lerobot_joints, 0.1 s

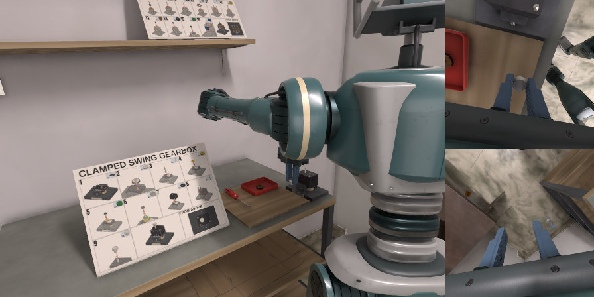R joints 102 57 -108 120 -87 81 -119, 390 -229 179, 0 0 -100, -1 100 0, 41. L joints 93 42 -112 118 -98 71 20, 383 154 102, 2 0 -100, -83 -56 -1, 21. Torso joints 487. Base. Camera -549 346 530, 95 6 -30, 5 -100 -6
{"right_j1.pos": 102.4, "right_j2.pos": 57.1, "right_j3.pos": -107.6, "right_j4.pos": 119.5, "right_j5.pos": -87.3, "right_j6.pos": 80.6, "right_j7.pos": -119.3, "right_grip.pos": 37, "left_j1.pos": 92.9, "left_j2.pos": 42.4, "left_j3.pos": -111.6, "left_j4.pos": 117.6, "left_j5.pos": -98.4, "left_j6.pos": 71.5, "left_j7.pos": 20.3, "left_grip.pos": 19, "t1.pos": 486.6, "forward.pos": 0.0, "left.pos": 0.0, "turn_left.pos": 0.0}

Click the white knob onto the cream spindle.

{"right_j1.pos": 102.4, "right_j2.pos": 57.1, "right_j3.pos": -107.6, "right_j4.pos": 119.5, "right_j5.pos": -87.3, "right_j6.pos": 80.7, "right_j7.pos": -119.4, "right_grip.pos": 37, "left_j1.pos": 96.5, "left_j2.pos": 38.3, "left_j3.pos": -107.9, "left_j4.pos": 112.5, "left_j5.pos": -91.0, "left_j6.pos": 75.2, "left_j7.pos": 17.5, "left_grip.pos": 0, "t1.pos": 486.7, "forward.pos": -0.2, "left.pos": 0.1, "turn_left.pos": 0.0}
